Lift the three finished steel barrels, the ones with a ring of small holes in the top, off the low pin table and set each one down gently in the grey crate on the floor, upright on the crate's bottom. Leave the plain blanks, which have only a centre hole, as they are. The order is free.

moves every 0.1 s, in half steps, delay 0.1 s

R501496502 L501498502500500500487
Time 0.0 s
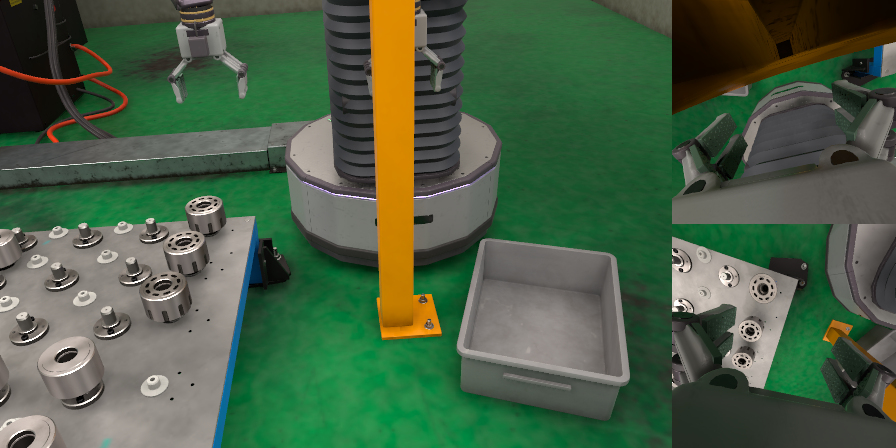C532 R428591528500600500600500503112e387504616 L525593523500600500400500497112e609542579

R495498503501494506500 L508498502
R485504506500482516500 L518498504498502501500
R483506510501474522500 L525498504
R483504510502472524500 L531496506498504501500
R483504507502472524500 L537496505
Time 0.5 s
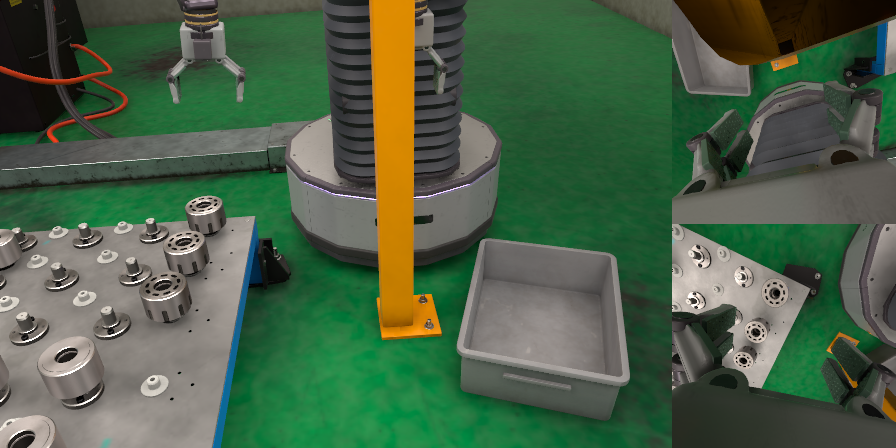C532 R425593530488599500598512517112e385503613 L529593524499600499400499498099e612541580

R484506509502474524500 L539496504498504501500
R486504508503472526500 L545498503498506501500
R486504508503472526500 L551496501497508502500
R488504507500472525500 L557496496496508500500
R489504509500472525500 L561494491496508500500
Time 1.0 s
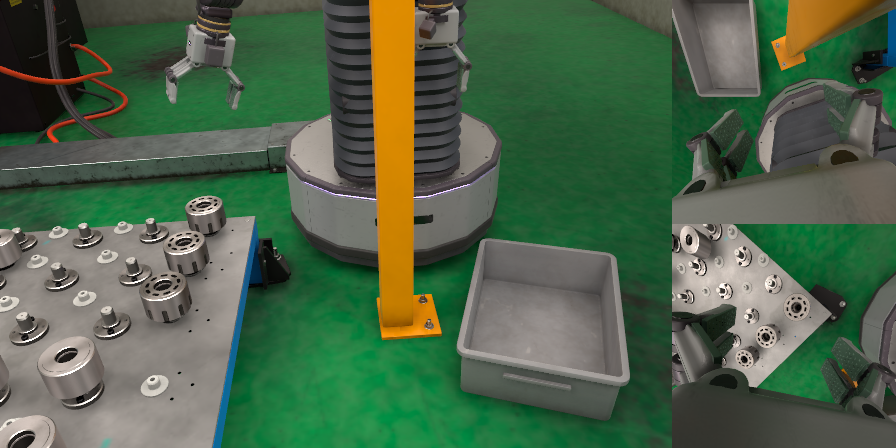C532 R421595531465594496584533542112e384503608 L541592524498600497400498504099e623539584

R489502509502472524500 L565492485495510503500
R490502506502472524500 L564490478495512503500
R490504506502472524500 L560488471494514501500
R490504508501472527500 L555486463494514501500
R492504507500474525500 L546486456495512503500
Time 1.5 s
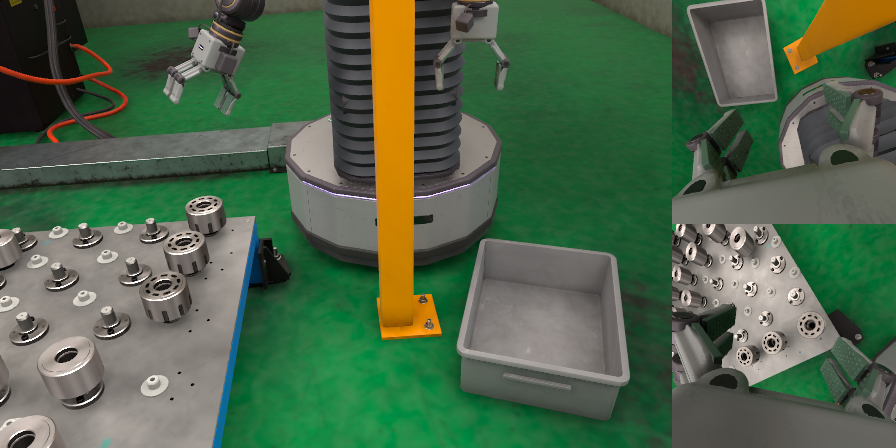C532 R417597533447583485560550562112e385504607 L558590518496600492401497515099e637532587

R492504507502472524500 L540484448495512503500
R491502505502472524500 L531482444494514501500
R492504507502472524500 L522480440492514502500
R493504508503472526500 L512480436492514502500
R493504508501472527500 L505482435492514502500
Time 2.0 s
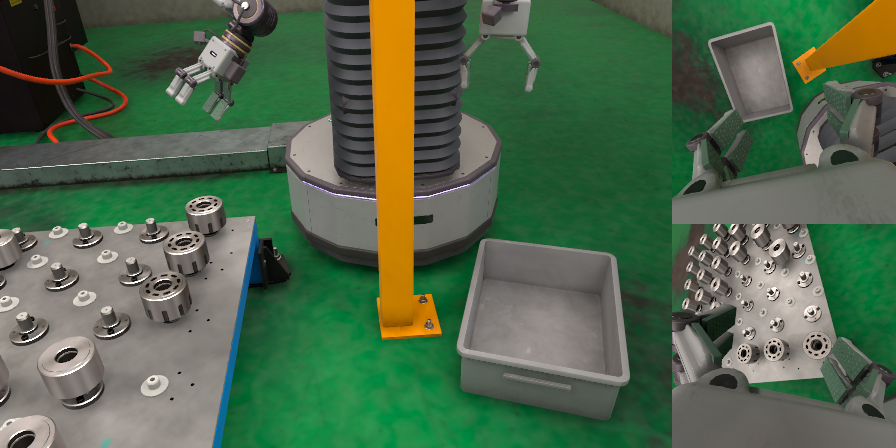C532 R415599534435570470529559576112e386506606 L566586503492599487404496528099e643526582

R494504506500472525500 L499482436492514502500
R494504506502472524500 L493480438492514502500e487492459
R495504507502472524500 L486480437492514502500
R495504507502472524500 L482482439493514504500
R495506507502472524500 L476484440493514504500
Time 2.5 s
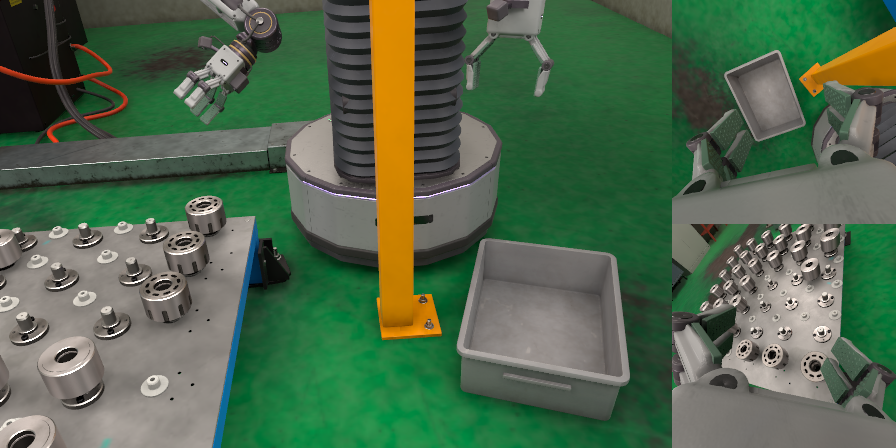C532 R413600536430554453493560579112e387508606 L564582485488598482409497541099e639525572

R495506507502472524500 L474484441492514502500
R496504509502472524500 L471484443492514502500
R496504509500472525500 L468484442492512502500
R495506507500472525500 L464484444492512502500
R498506508502472524500 L462486448495512503500
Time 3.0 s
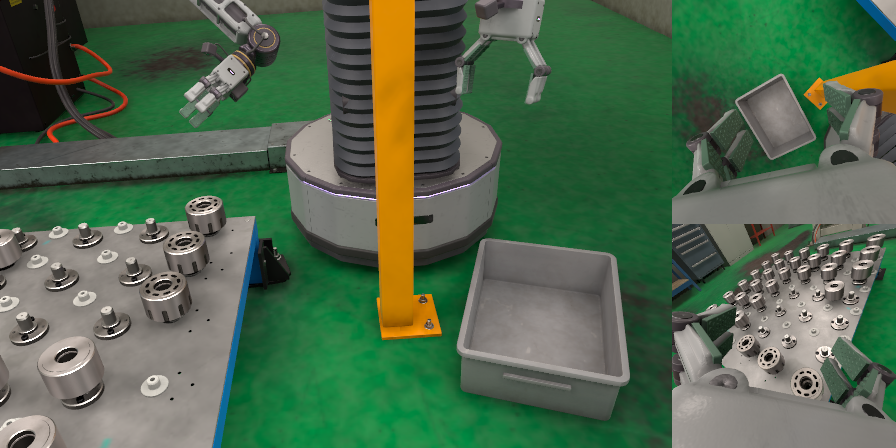C532 R412603538434538435459553574112e388508607 L556578469484596477415498553099e631525561

R498504508502474524500 L461488451495510503500
R498506508502472524500 L458488450492510502500
R500506509502472524500 L458488453494510501500
R499506510502472524500 L454488455496508500500
R499508510502472524500 L457490460495506503500
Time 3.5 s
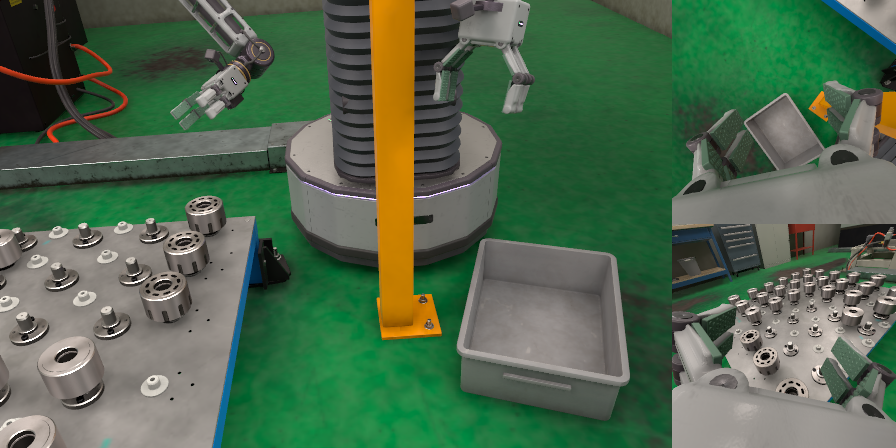C532 R411605540446526420430539560112e388509608 L545576454480595475421499561099e619523550

R500508509502472524500 L464492468495504503500
R503506510502472524500 L478494480
R502508512502472524500 L492496493498502501500
R502510512500472525500 L500496500
R502512512501472527500 L503496501
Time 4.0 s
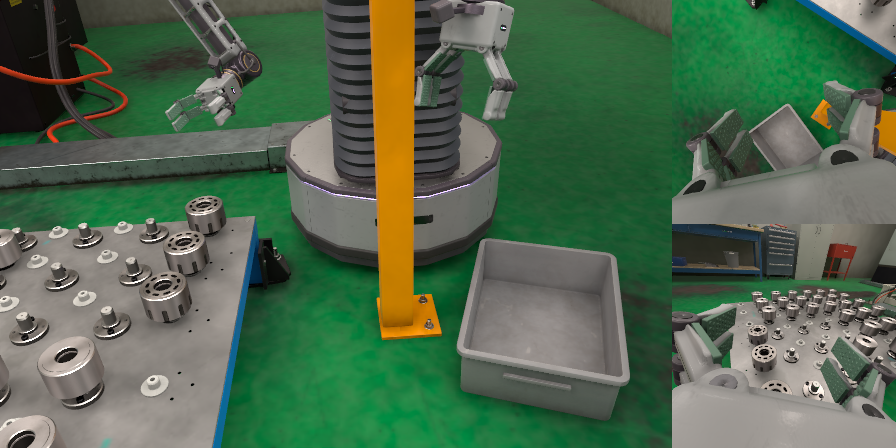C532 R411608542464516408410519539112e388509608 L538575448478594474423500564099e611521544

R503512514502472524500
R506514515503474521500
R505510513503482517500
R503502505
hold
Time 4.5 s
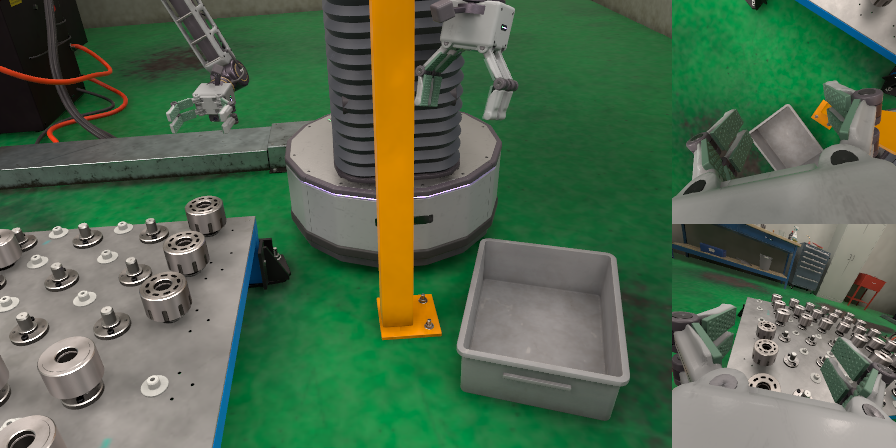C532 R412612545482512402402500518112e389510608 L538575448478594474423500564099e611521544

R500496500500500500500
hold
R501498502
hold
L501494502
hold
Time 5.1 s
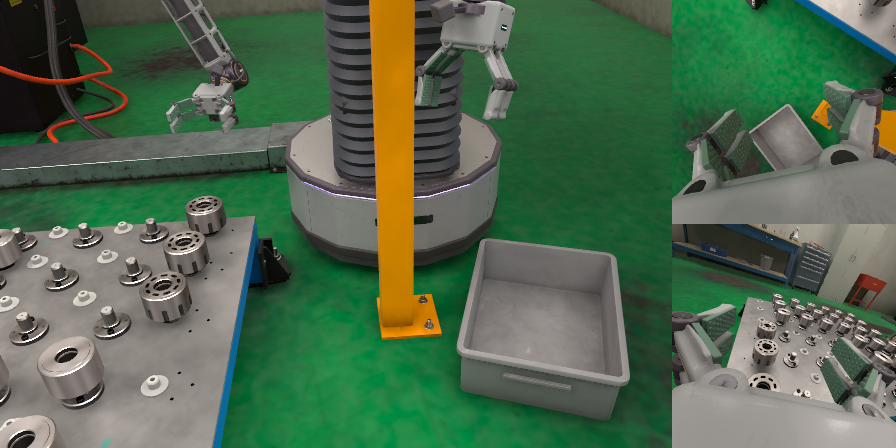C532 R412612545482512402402500518112e389510607 L538575448478594474423500564099e611521544

hold
hold
L501498502
R501504502e499508494 L501504502e500504496
R501516502e499520494 L501516502e500516496
R500528500e499532498 L503530501e499532498
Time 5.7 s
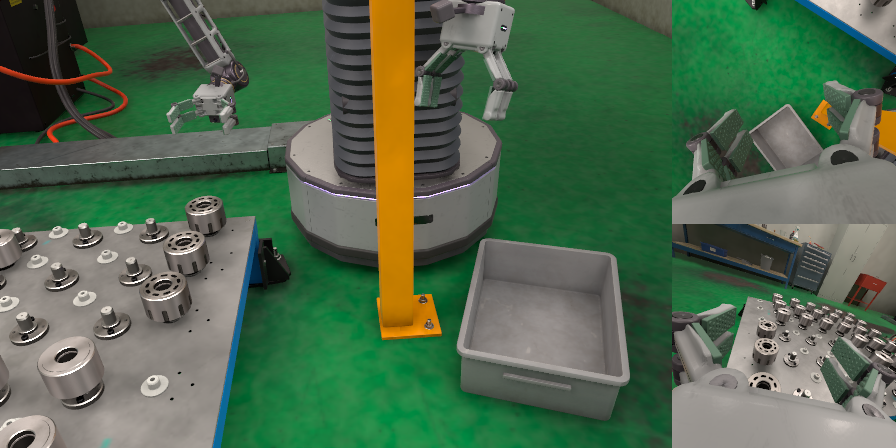C532 R412613546482512402402500518112e389511607 L538576448478594474423500564099e612521544

R500538500e500542500 L501538502e497540499
R501548502e504548500 L501546502e496544500
R503546501e504548500 L501546502e496544500
R500540500e500542500 L501542502e497542499
R500536500e497540499 L501538502e499540498
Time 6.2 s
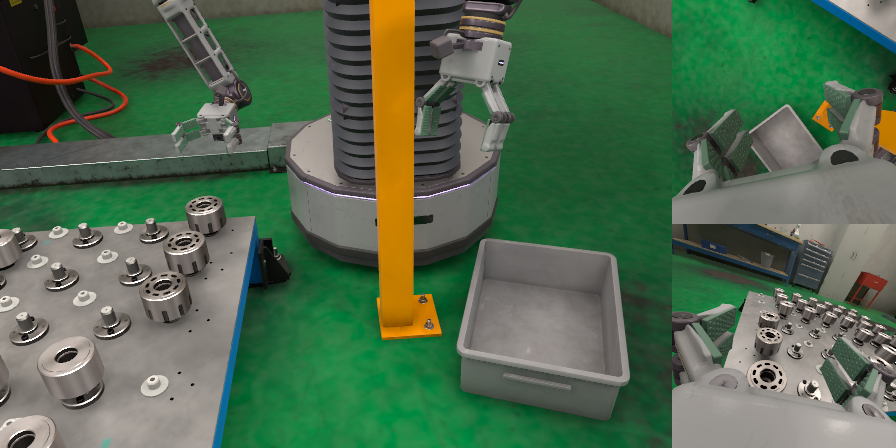C532 R412626545482512402402500518112e390522607 L538588448478594474423500564099e611532544

R501538502e499540498 L503538501e499540498
R501538502e500540500 L503536501e497540499
R500538500e500540500 L501538502e497540499
R500538500e500542500 L499540503e496540497
R500536500e500540500 L501538502e496540497
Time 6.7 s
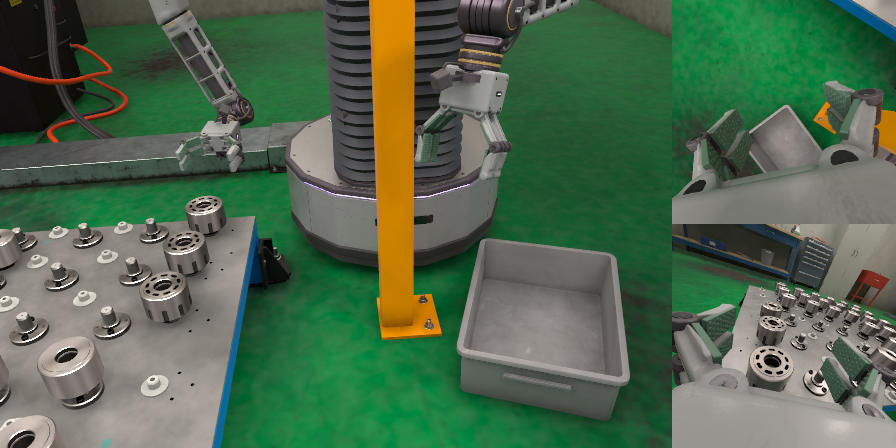C532 R412637545482512402402500518112e390534607 L538600448478594474423500564099e611543544

R501534502e500538500 L501534502e497538499
R501532502e499536498 L501532502e499536498
R501532502e497536499 L503532501e498536497
R500534500e500538500 L503534501e496538497
R502534499e500536500 L501532502e496538497
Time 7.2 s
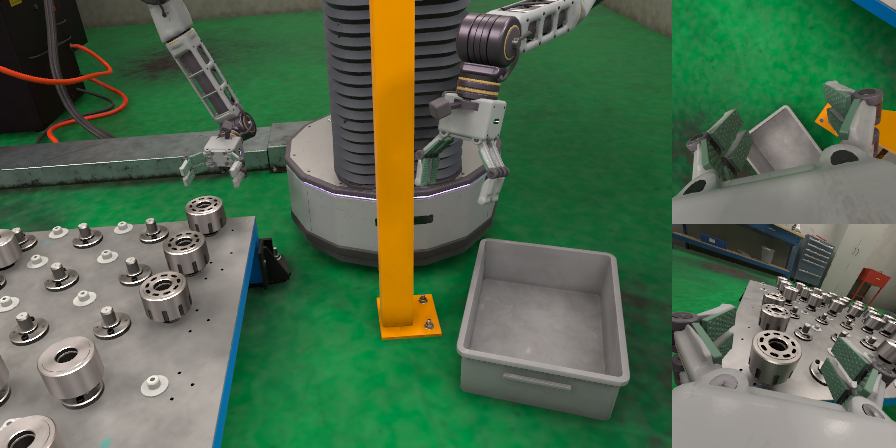C532 R412647546482512402402500518112e390544607 L538610448478594474423500564099e612554544

R502528499e496532500 L501528502e498536497
R501516502e492522498 L500516500e500530496
L500504500
R500498500
hold
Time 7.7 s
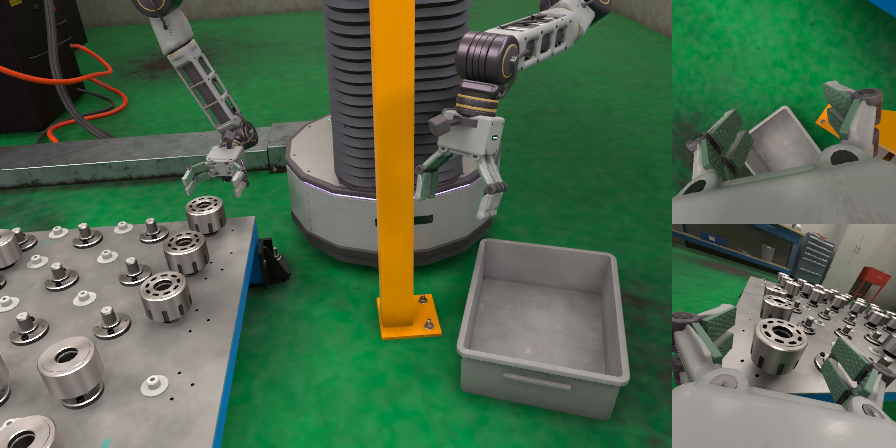C532 R412653545482513403402500519112e389551607 L538615448478594474423500564099e612562544

L501500502
hold
R500500500
R496510489
R493522474
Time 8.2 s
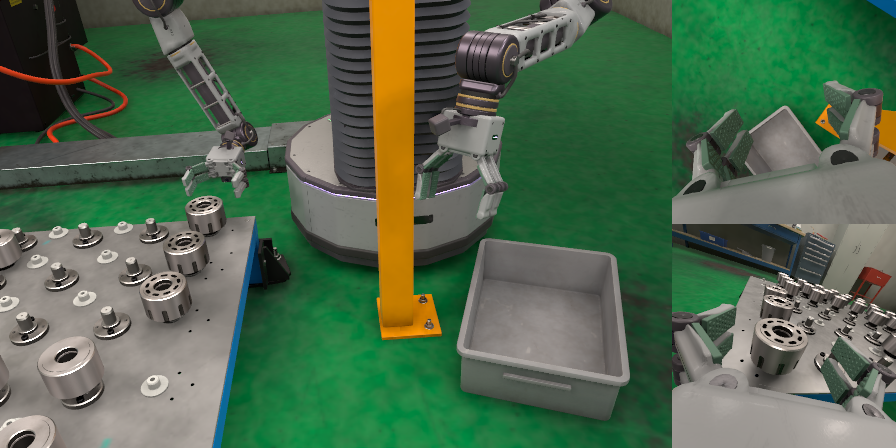C532 R412653545482513402402500518112e389551607 L538615448478594474423500564099e612562544

R491530466
R491530468
R495526471
R496520477
R497516483
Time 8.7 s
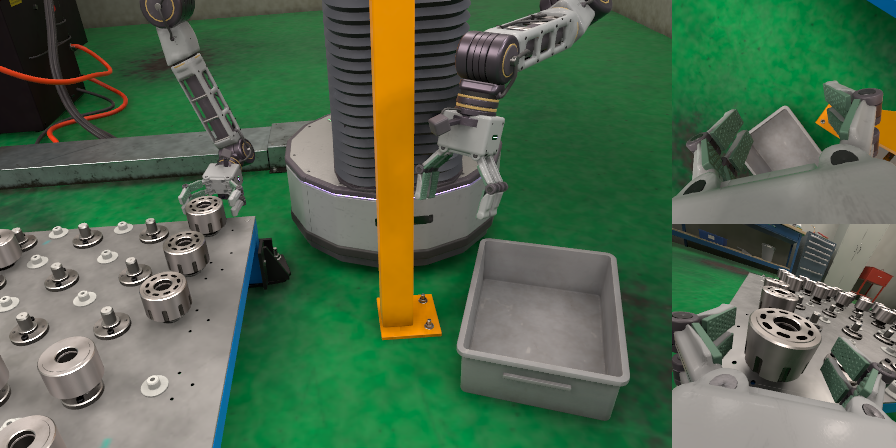C532 R410662537482512402402500518112e394558604 L538615448478594474423500564099e612562544

R498510488
R498504492
hold
hold
hold
hold
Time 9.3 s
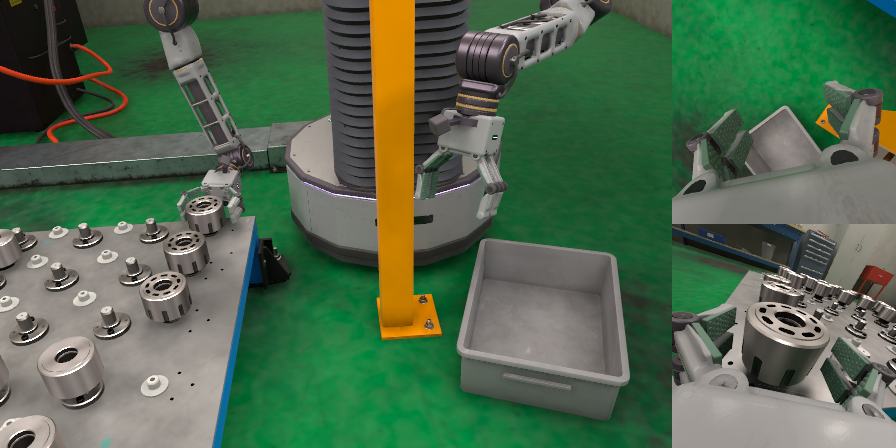C532 R409664534482512402402500518112e396560603 L538615448478594474423500564099e612562544

hold
R501494502
hold
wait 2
R500498500500500500460
R500498500500500500460
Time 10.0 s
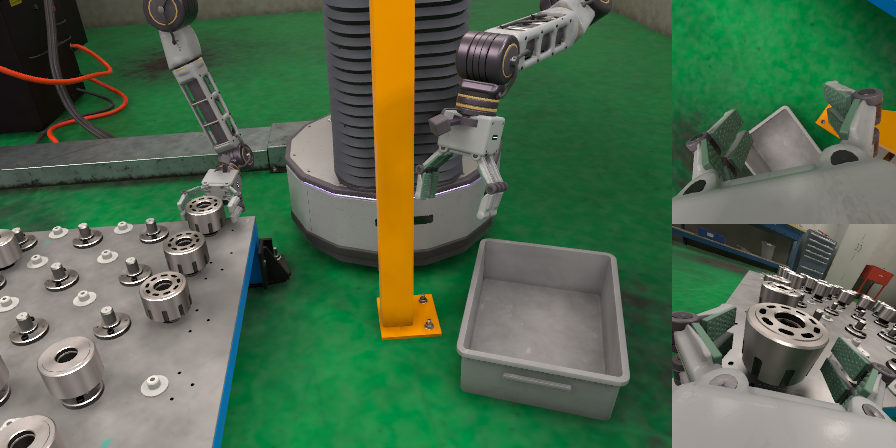C532 R409664534482513402402500518112e396560603 L538615448478594474423500564099e612562544

R501496502500500500460
R501496502500500500460
R498496501498500501490
R498496501498500501490
R498494501500500500490
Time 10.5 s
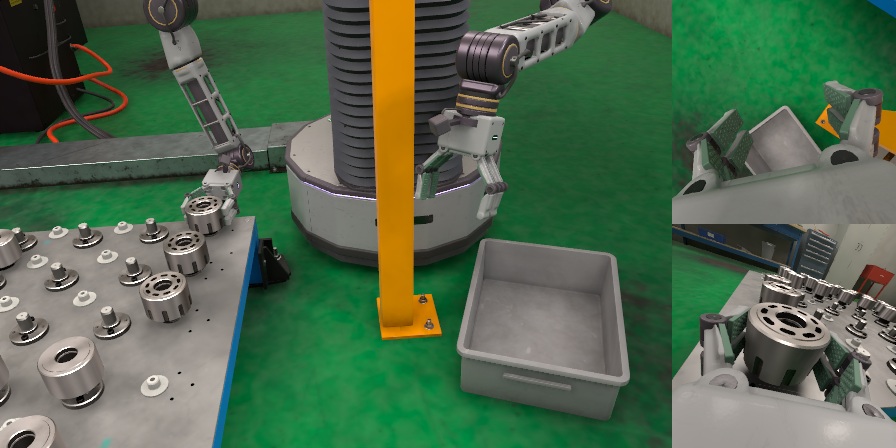C532 R410664534482512402402500518087e396560603 L538615448478594474423500564099e612562544

hold
R498488501
R498482501
R500474500
R499466498
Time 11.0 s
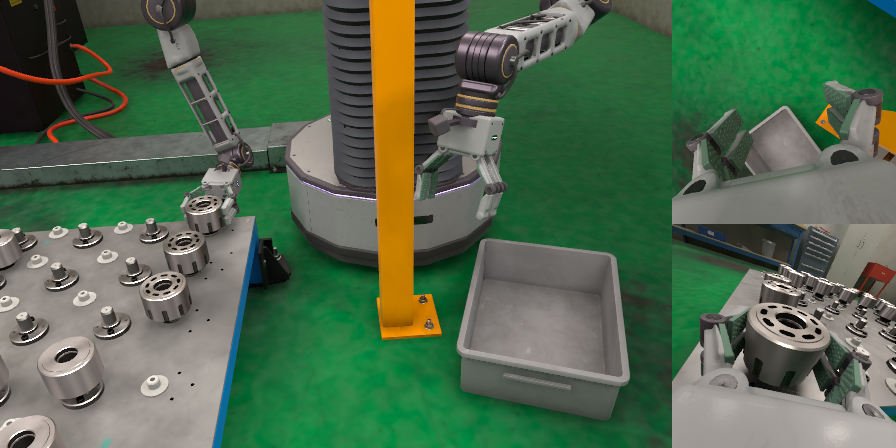C532 R410663535482514403402500518087e395559604 L538615448478594474423500564099e612562544

R499470498
R500476500
hold
hold
hold
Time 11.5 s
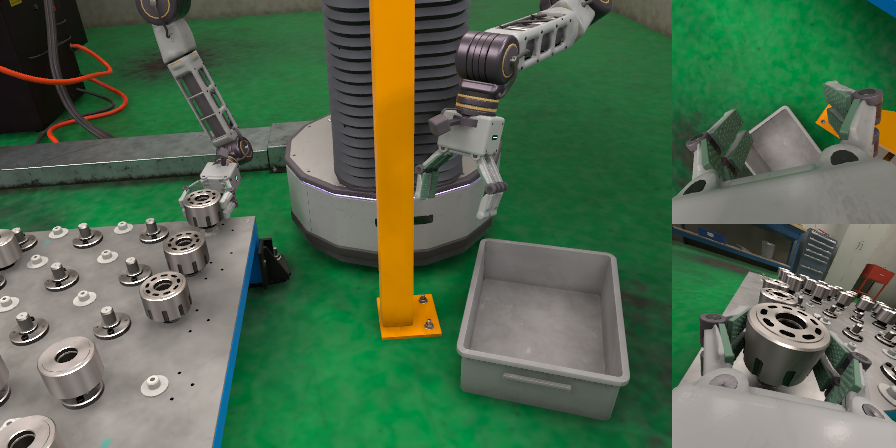C532 R409659535482513403402500518087e392556604 L538615448478594474423500564099e612562544

hold
hold
R502488499
R501488497497500502500
hold
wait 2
